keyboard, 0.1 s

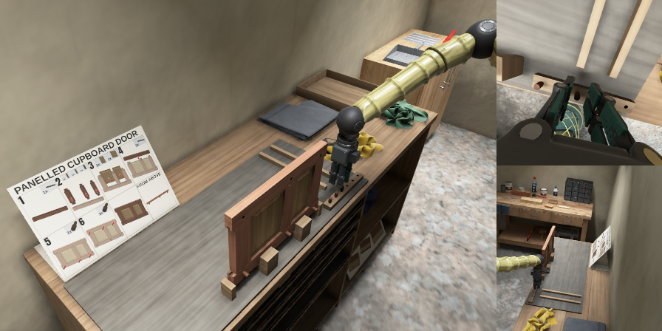R 318 837 1013, 0 100 0, 66 0 75, 28. Base. Camera 918, 0 61 79, 100 0 0

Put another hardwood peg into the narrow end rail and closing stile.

> f7
